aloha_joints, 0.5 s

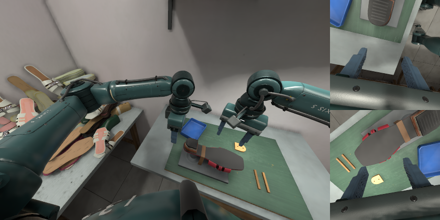R joints 88 48 -81 116 -88 97 -83, 402 -177 220, 1 0 -100, 48 88 1, 66. L joints 85 19 -81 103 88 -99 -16, 398 19 205, -1 1 -100, -99 17 1, 66. Torso joints 465. Base. Camera 113 15 554, 76 14 -64, 18 -98 0
[1.486, 0.328, -1.406, 1.805, 1.532, -1.734, -0.271, 0.60, 1.543, 0.839, -1.412, 2.033, -1.535, 1.698, -1.448, 0.60, 0.465, 0.000, 0.000, 0.000]

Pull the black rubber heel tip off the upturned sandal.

[1.457, 0.105, -1.448, 1.595, 1.457, -1.684, -0.272, 0.60, 1.512, 0.975, -1.411, 2.055, -1.557, 1.681, -1.295, 0.60, 0.465, 0.000, 0.000, 0.000]
